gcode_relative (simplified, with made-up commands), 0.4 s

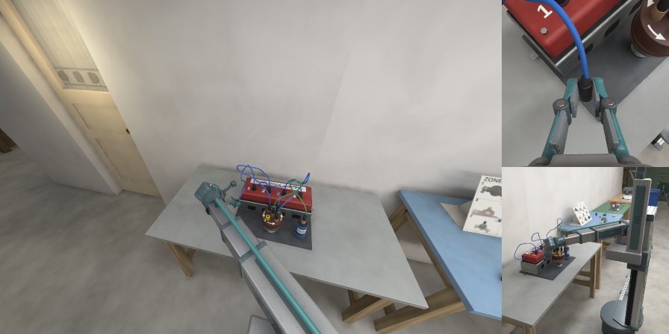R 589 416 183, 49 -41 -77, -65 -76 0, 18. Base. Camera 38 191 901, 76 19 -63, 25 -97 0

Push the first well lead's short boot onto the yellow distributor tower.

G91 G1 X-26.8 Y-83.1 Z34.1 A-11.1 B-12.7 C1.5 S0.3
